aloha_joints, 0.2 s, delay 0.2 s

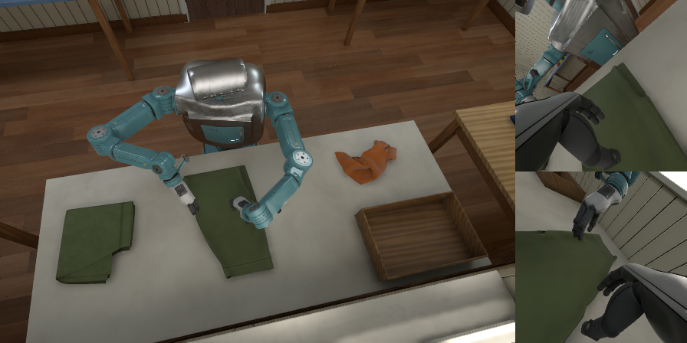R joints 117 43 -85 115 78 -67 40, 551 -92 89, -3 1 -100, 81 59 -2, 60, tips 15 9 125, 21 84 125, 4 84 125. L joints 110 21 -74 59 118 -104 -99, 595 116 94, 14 -9 -99, 79 61 6, 60, tips 15 -9 124, 21 -84 125, 4 -84 125. Torso joints 118. Base. Camera 958 165 1208, -45 1 -89, -4 100 3
[1.923, 0.374, -1.292, 1.032, 2.066, -1.808, -1.732, 0.62, 0.015, -0.009, 0.124, 0.021, -0.084, 0.125, 0.004, -0.084, 0.125, 2.033, 0.743, -1.484, 2.004, 1.363, -1.177, 0.704, 0.62, 0.015, 0.009, 0.125, 0.021, 0.084, 0.125, 0.004, 0.084, 0.125, 0.118, 0.000, 0.000, 0.000]

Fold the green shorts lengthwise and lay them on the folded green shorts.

[1.926, 0.409, -1.363, 1.162, 2.131, -1.902, -1.793, 0.65, 0.015, -0.008, 0.124, 0.021, -0.086, 0.125, 0.004, -0.086, 0.125, 2.044, 0.620, -1.527, 1.958, 1.212, -1.256, 0.986, 0.65, 0.015, 0.008, 0.125, 0.021, 0.085, 0.125, 0.004, 0.085, 0.125, 0.118, 0.000, 0.000, 0.000]
